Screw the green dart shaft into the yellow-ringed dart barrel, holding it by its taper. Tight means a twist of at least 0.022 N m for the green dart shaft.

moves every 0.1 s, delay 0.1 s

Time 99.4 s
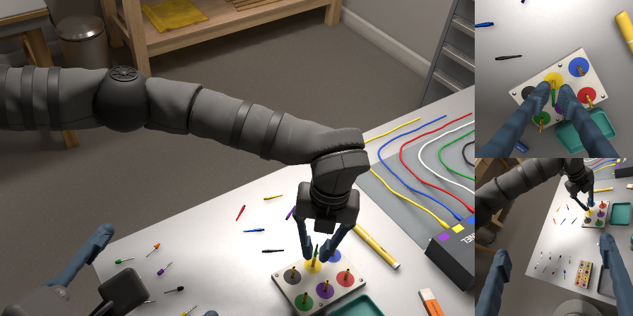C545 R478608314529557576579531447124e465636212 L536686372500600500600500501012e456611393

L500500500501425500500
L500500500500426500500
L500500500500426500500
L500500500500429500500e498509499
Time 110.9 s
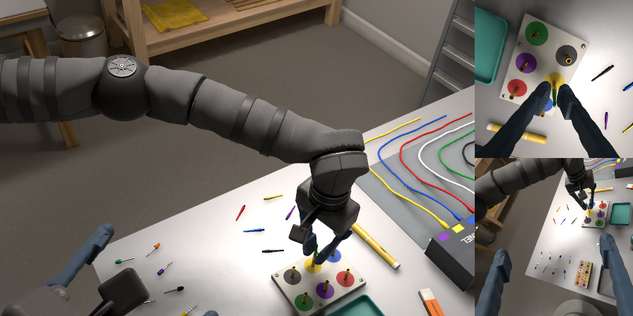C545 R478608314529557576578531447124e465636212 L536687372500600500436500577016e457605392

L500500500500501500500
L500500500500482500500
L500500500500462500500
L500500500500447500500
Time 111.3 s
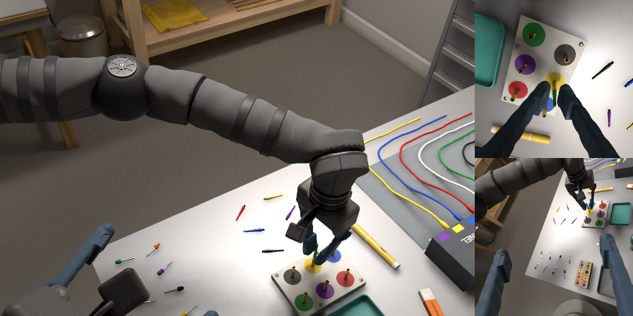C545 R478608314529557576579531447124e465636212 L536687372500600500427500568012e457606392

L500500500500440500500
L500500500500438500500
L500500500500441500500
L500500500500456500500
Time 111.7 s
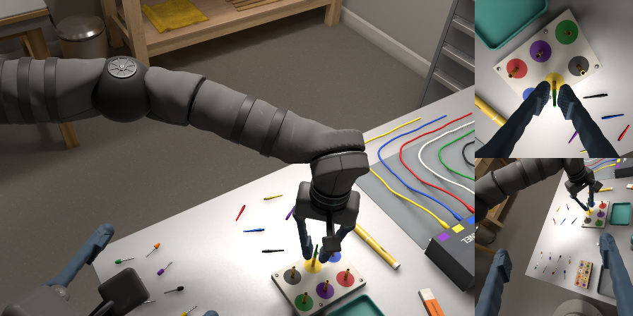C545 R478608314529557576579531447124e465636212 L536687372500600500400500502012e457606392

hold
hold
hold
hold
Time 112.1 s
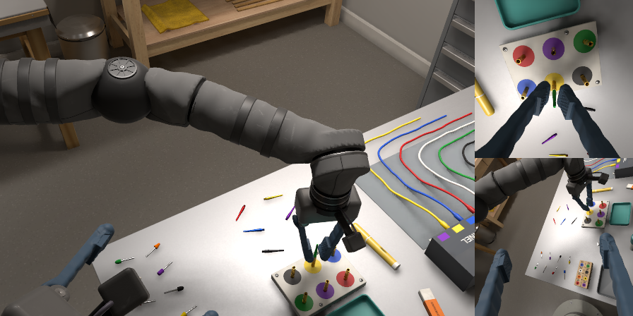C545 R478608314529557576579531447124e465636212 L536687372500600500401500487012e457606392

hold
L500500500500500500488
hold
hold
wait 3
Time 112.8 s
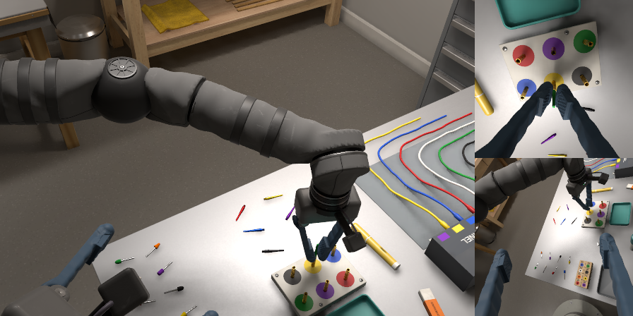C545 R478608314529557576579531447124e465636212 L536687372500600500401500487004e457606392

L501500500500503500500
L501500500500517500500
L501500500500534500500
L501500500500548500500
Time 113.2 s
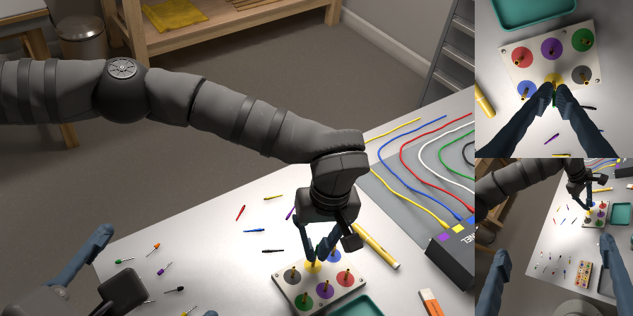C545 R478608314529557576579531447124e465636212 L536687372499600500400499502004e457606392

L501500500500551500500
L501500500500539500500
hold
hold
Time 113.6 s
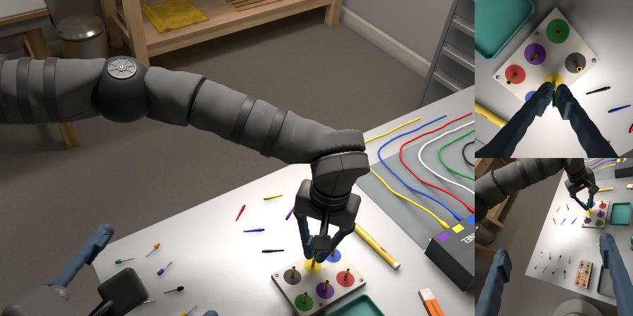C545 R478608314529557576579531447124e465636212 L536687372499600500411499545004e457606392

hold
hold
hold
L501500500500513499500
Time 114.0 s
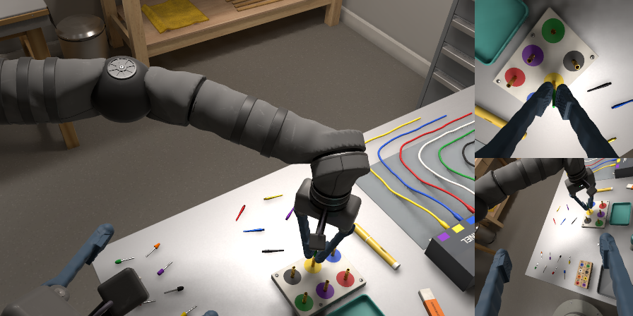C545 R478608314529557576579531447124e465636212 L536687372499600501412499548004e457606392

L501500500500524500500
L501500500499533500500
L501500500499534500500
L500500500500526500500
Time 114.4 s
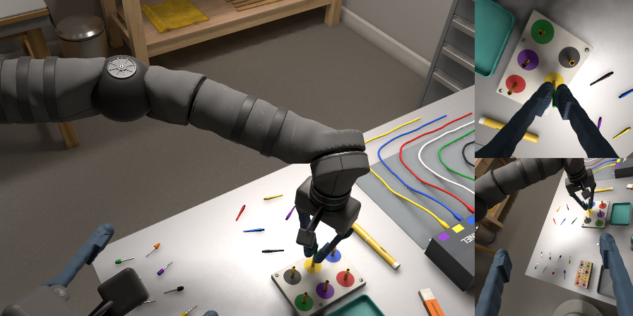C545 R478608314529557576579531447124e465636212 L536687372500600500432500573004e457605392

hold
L500500500500507500500
hold
hold
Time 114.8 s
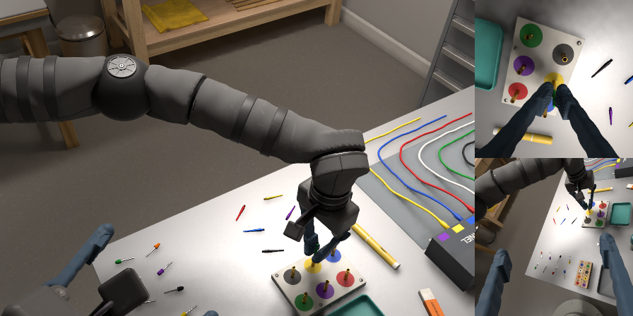C545 R478608314529557576579531447124e465636212 L536687372500600500439500579004e457605392

hold
L500500500500500500524
hold
hold
hold
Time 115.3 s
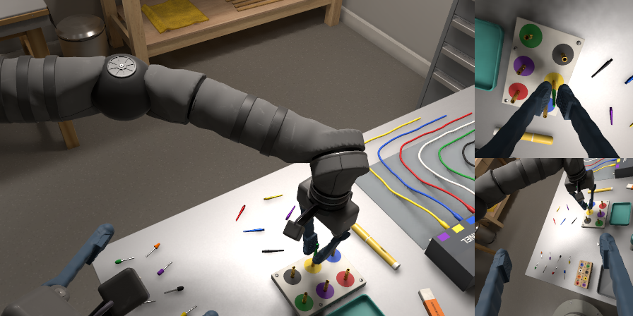C545 R478608314529557576579531447124e465636212 L536687372500600500439500579030e457605392

hold
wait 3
L500493499
L500484499500500499500
L500471500500500497500e496484518
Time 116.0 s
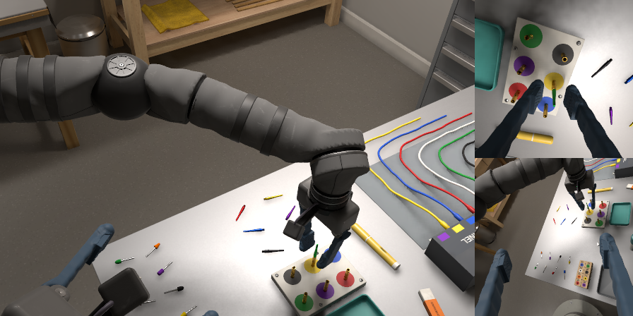C545 R478608314529557576579531447124e465636212 L536685372500600500439500579030e457604393

L498461500500500495500e493478530
L493456501500500491500
L486455500500500486500
L478462500500500483500
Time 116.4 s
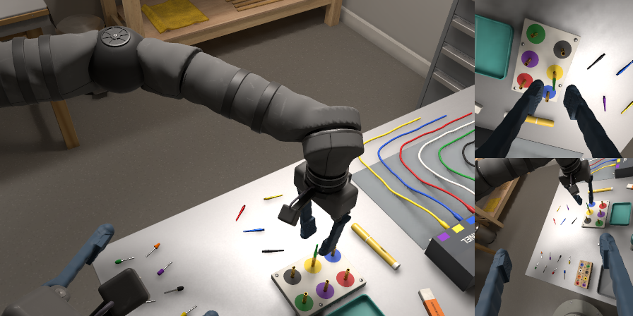C545 R478608314529557577579531447124e464636212 L535672372509600501439505579030e453596406

L472469500500500481500
L470477499499501482500
L470482498499501484500
L474488498499501488500
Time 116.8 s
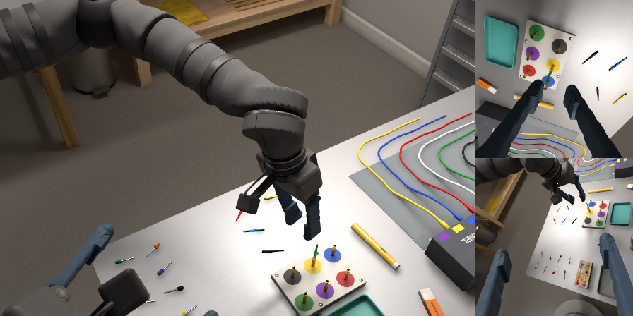C545 R478608314529557577579531447124e464636212 L525663373531595501442518580030e443591425

L479492498499500491500
L486495499
L492497499500500497500
hold
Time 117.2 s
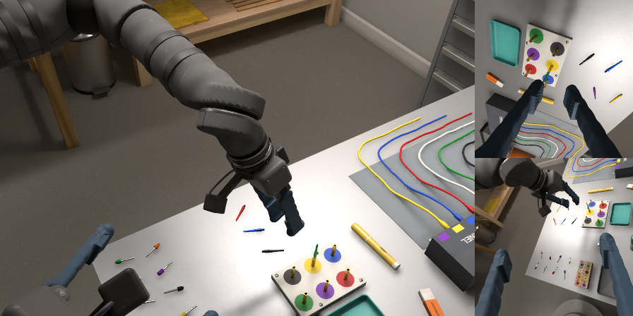C545 R478608314529557577579531447124e464636212 L520661372537593500443522579030e438591431

hold
hold
hold
hold
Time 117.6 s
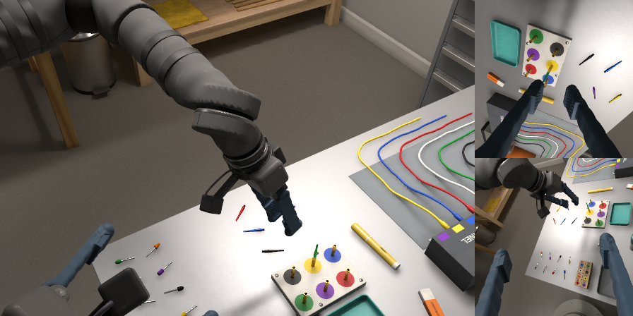C545 R478608314529557576579531447124e465636212 L520661372537593501444522580030e438591431

hold
hold
hold
hold
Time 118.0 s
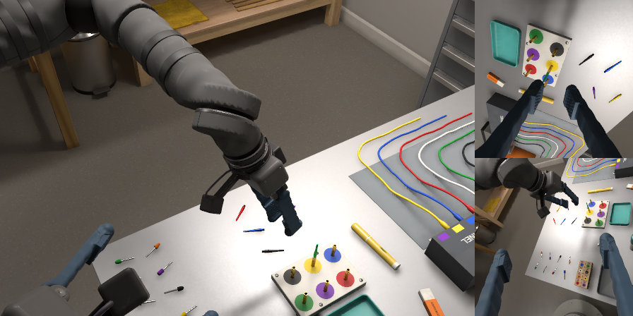C545 R478608314529557576579531447124e465636212 L520661372537593501444522580030e438590431

hold
